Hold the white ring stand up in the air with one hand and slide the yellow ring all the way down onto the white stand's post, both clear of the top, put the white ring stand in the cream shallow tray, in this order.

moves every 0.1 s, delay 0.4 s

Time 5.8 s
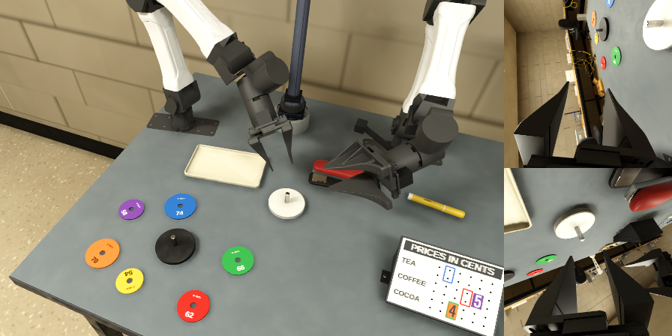C546 R516655402530568433595484527044 L537636382409524466531593483054

hold
R506494492
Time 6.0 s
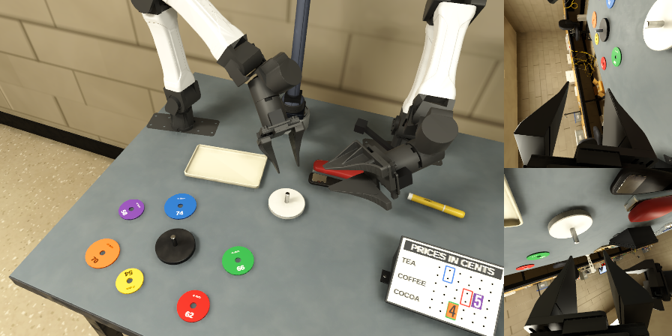C546 R519656401528567431594494532044 L536636382409524467531594483054

R505497483495500502500
R503502473493500504500
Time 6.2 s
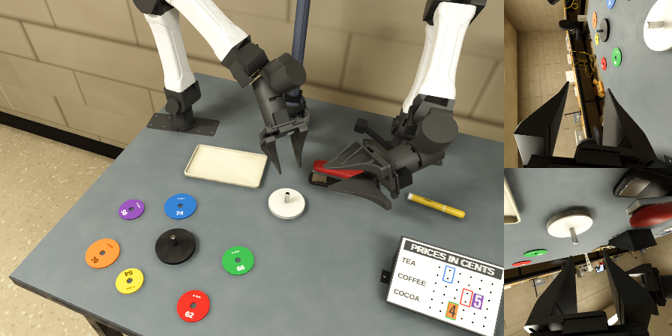C546 R519656401526566429594500534044 L536636382409524467531594483054

R502510462493500507500
R501517456493501508497
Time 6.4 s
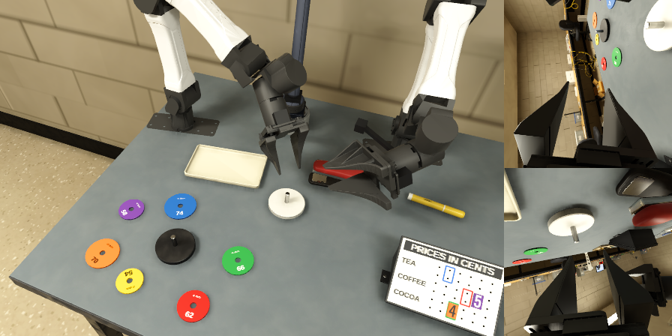C546 R519656400525565429594500534044 L536635382409524467531594483054

R501524460495500506500
R504527469497499504500
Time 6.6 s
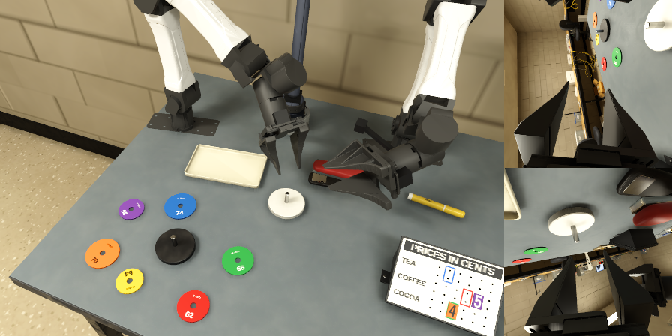C546 R519656400525565428594501534044 L536635382409524467531594483054

R504525479498498502500
R505520486499498501500
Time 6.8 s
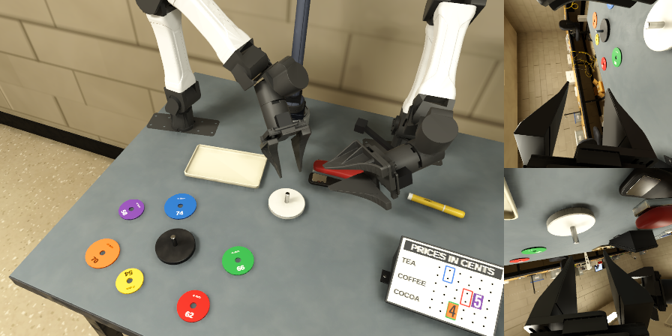C546 R519658397523565428594505534043 L536635382409524467531594483054

hold
R504509494
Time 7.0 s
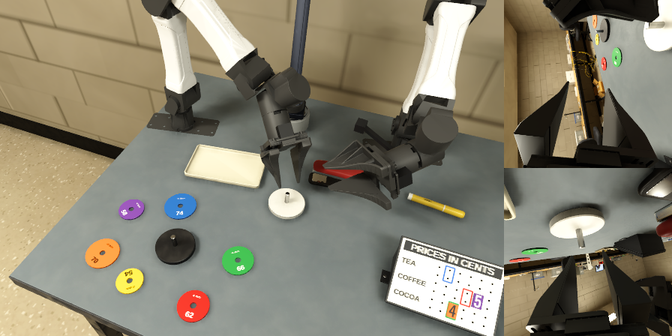C546 R518663392519566427594509533041 L536635382409524467531594483054

hold
hold
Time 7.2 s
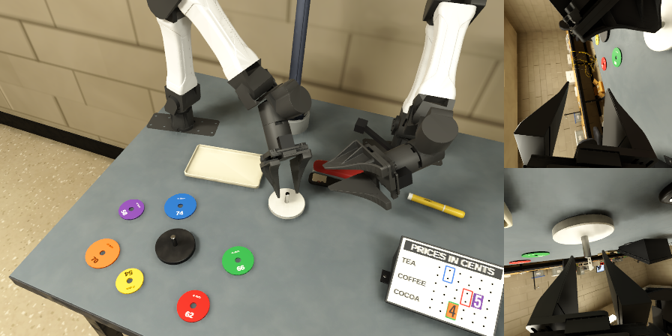C546 R518666390518566427594511533041 L536635382409524467531594483054

R501505498501499500460
hold
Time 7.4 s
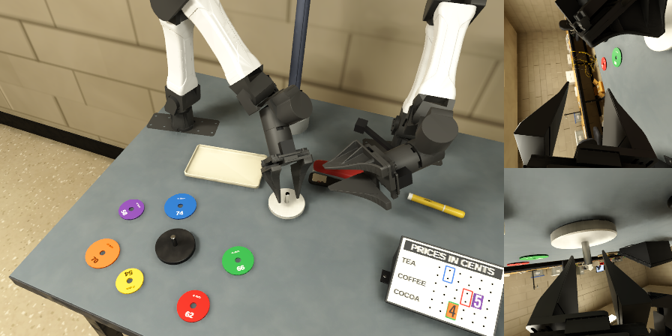C546 R518668389518566427594511533041 L536635382409524467530594483054

hold
hold
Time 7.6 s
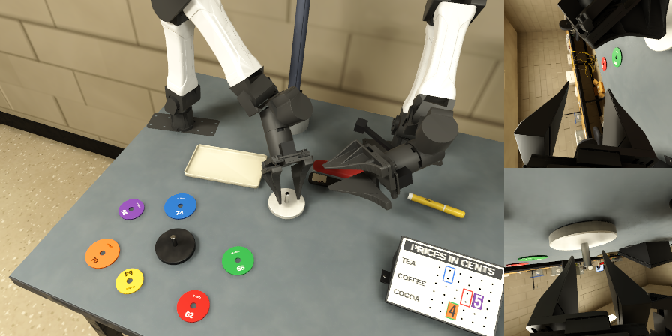C546 R519668388519565426594511534041 L536635382409524467530594483054

hold
hold
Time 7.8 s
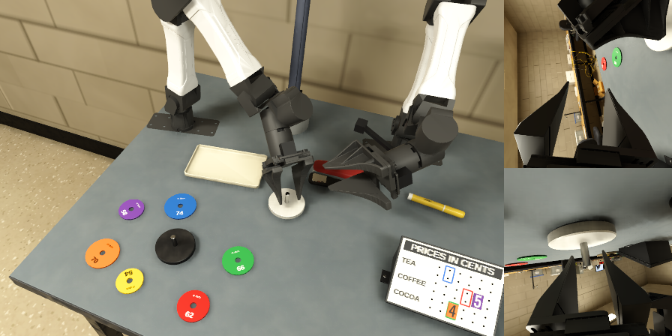C546 R519668388519565426594511534027 L536635382409524467530594483054

hold
hold
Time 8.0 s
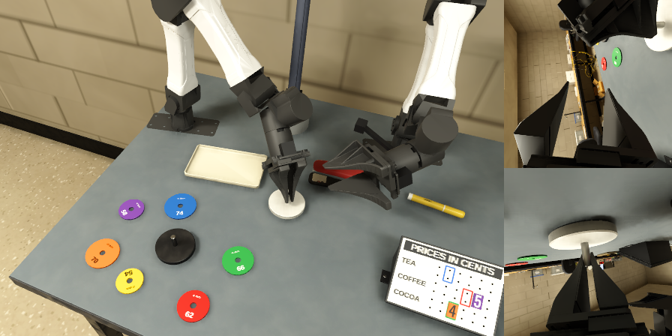C546 R519668388519565426594511534009 L536635382409524467530594483054

R506485494498499497500 L493488498498503504500
R510467489495499495500 L489484497498504507500
R511452488494496495500 L484481496500506510500
R512438488493492495500 L480479496501508512500
R513422487492487494500 L476478497502510514500
R513408484490481491500 L473478498503511516500
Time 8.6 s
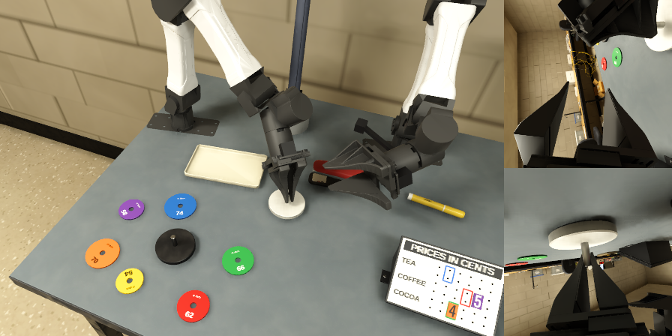C546 R519668388519565426594511533009 L536635382409524467530594483054

R506401476488476489500 L472479500504512517500
R495405470487472489500 L471480501505512517500
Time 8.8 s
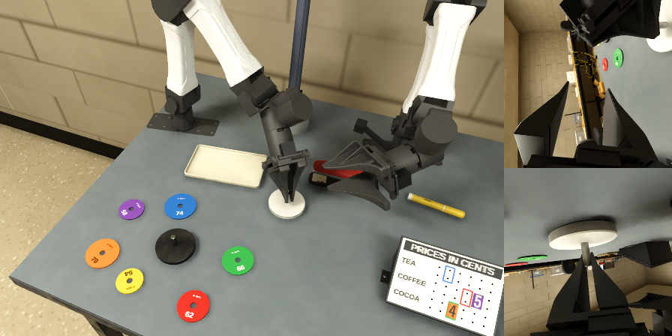C546 R518668388518566428593512534009 L535635381408522468528595484054

R477426469489471491500 L472481501506512517500
R463448469491470495500 L473482501506512516500
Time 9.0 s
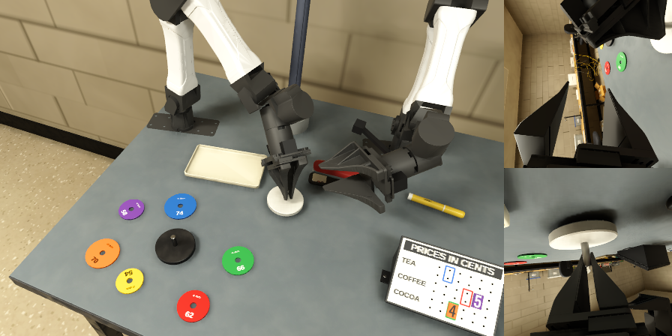C546 R518664389520568430591513539009 L532634381406518472523596485054

R457459468493470497500 L475484500506511514500
R461460466494469497500 L478487501506510512500
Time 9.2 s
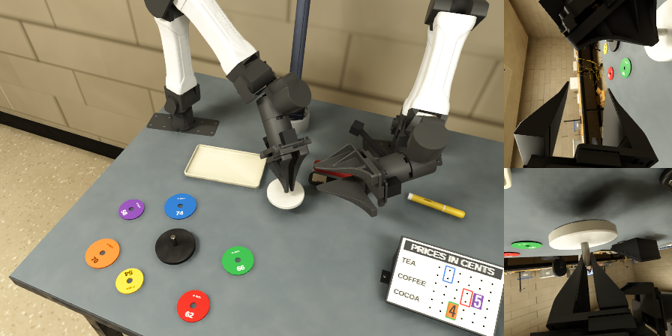C546 R518658388525567431589511544009 L530634381404515475519597487054

R473451468494470496500 L482490501505508509500
R488436468493472494500 L486492501504506507500
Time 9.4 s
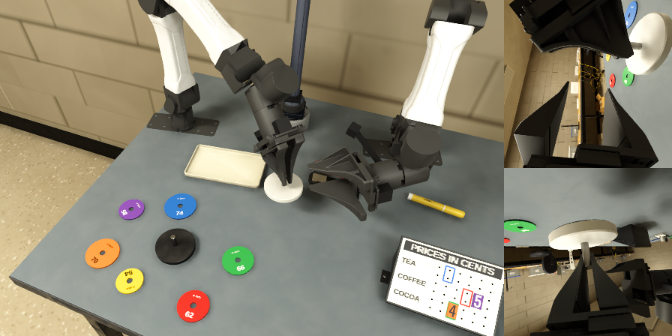C546 R515649385534565432585509551009 L527634381403511480513599491054

R506426466489476492500 L489495499503503504500
R516429469488480492500 L492497496502501503500
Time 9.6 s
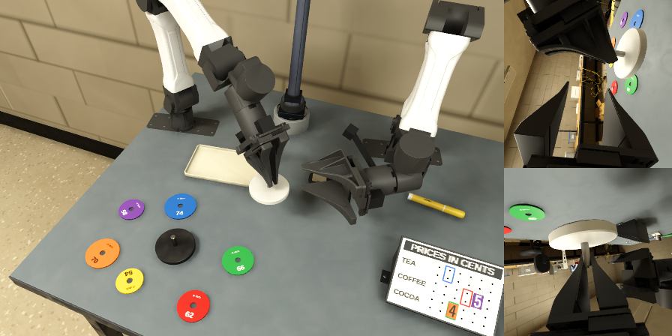C546 R507647380539566436581509558009 L523633380401506484507600494054

R519443478489484493500 L494498495501500502500
R517459485491489494500 L495498495501500501500
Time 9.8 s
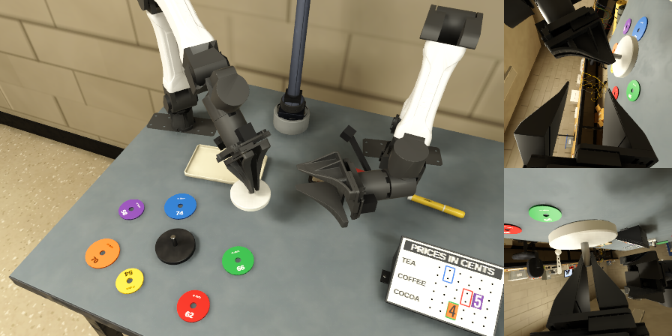C546 R497647378544570444574507567009 L520633380401502488503600498054

R513471489
L496497497500500501500
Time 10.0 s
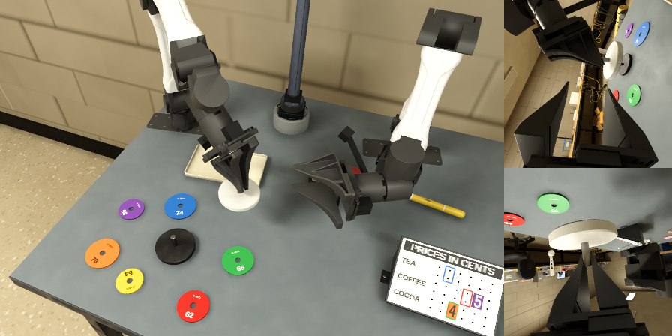C546 R496641374548569446570507571009 L519633380401501489501600500054

R510474488
hold
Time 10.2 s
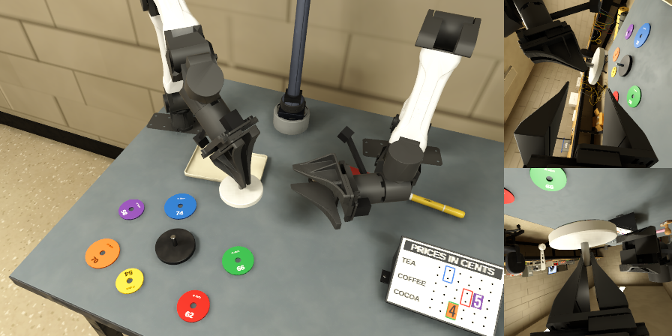C546 R497634371553565447565508575009 L519633380401501489501600501054

L494497497499500501491
L486498495497499503500
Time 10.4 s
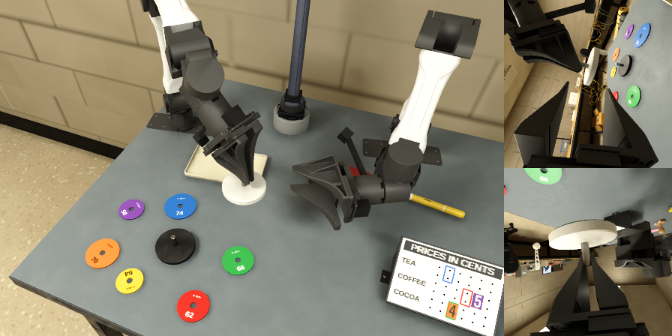C546 R498633371555566449563507578009 L519633380401501489501600501054

L476500491494498504490
L466506490492498505500
